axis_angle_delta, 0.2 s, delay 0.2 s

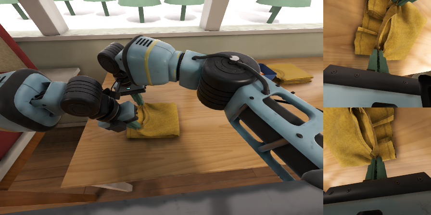R 556 60 60, 0 -23 -97, 12 97 -23, 4. L 434 71 59, 14 -39 -91, 4 -92 40, 3. Base. Head -5 50. Camera 217 -7 419, 64 -6 -77, -9 -100 0

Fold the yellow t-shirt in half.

right position: 0.0 0.4 -1.4; rotation: -0.98 -0.12 0.13 0.3
left position: 0.0 0.4 -1.3; rotation: -0.96 -0.02 -0.29 1.8; gripper: 0.0
base: 0.0 0.0 0.0
